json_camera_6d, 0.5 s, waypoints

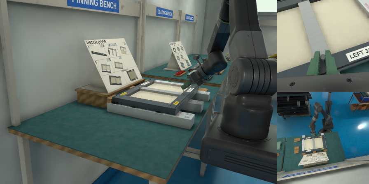R 247 -29 1222, -57 51 64, 66 -19 73, 10. Base. Camera 1202, 4 -96 -28
{"arm": {"position": [0.247, -0.029, 1.222], "rotation": [-0.492, -0.840, 0.229, 0.657, -0.185, 0.731], "gripper": 0.010}, "base": [0.000, 0.000, 0.000]}

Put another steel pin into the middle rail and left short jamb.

{"arm": {"position": [0.248, -0.026, 1.224], "rotation": [-0.491, -0.840, 0.229, 0.658, -0.186, 0.730], "gripper": 0.000}, "base": [0.000, 0.000, 0.000]}
